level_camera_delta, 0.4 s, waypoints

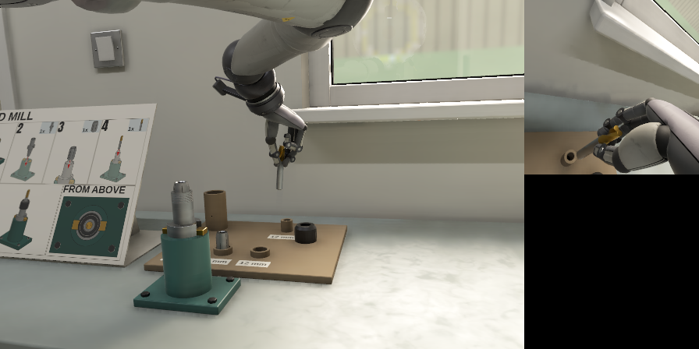R 31 108 788, -11 98 18, 85 0 53, 3, tips 13 31 104, 21 50 105, 5 44 105, -8 34 50. Base. Camera 1051, -1 17 99, 100 4 0

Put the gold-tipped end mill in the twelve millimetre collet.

R467460446500461500497t500508498i499495498m500498499r500501499 B500500500
